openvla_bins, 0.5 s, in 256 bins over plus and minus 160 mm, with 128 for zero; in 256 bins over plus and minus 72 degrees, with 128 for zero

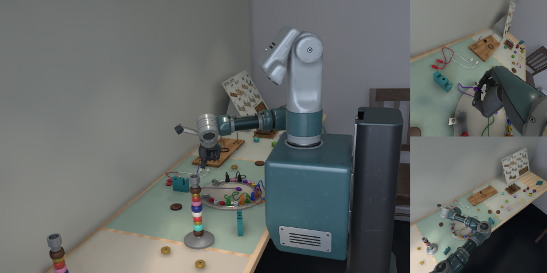R -2 116 1542, -7 94 34, 17 -33 93, 0, tips 19 36 106, 19 57 108, 7 45 62, -10 43 56, -22 42 50. Base. Camera 699, -6 -95 -32

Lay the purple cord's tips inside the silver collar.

158 183 121 129 146 138 0 128 128 128 128 128 128 128 128 128 128 128 128 128 128 128 128 128 128
